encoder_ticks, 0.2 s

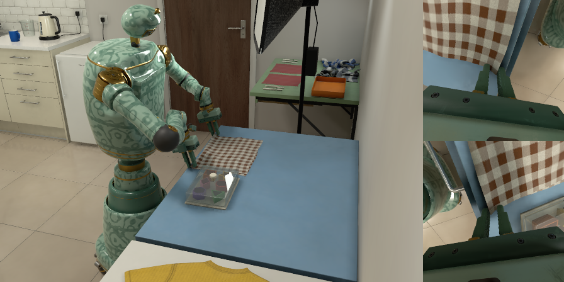R joints 74 27 -107 130 75 -110 58, 329 -85 802, 29 -2 -96, 96 -5 29, 16. L joints 12 57 -38 137 62 -102 -3, 344 256 801, 30 -2 -95, -95 5 -30, 16. Torso joints 300. Base. Camera 830 -1545 1638, -25 87 -43, 96 26 -2
2888,2355,830,3525,2898,793,2704,16,2189,2693,1618,3611,2753,883,2009,16,300,0,0,2048

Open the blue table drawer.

2890,2385,828,3545,2888,801,2691,16,2192,2723,1635,3599,2789,910,1986,16,300,0,0,2048
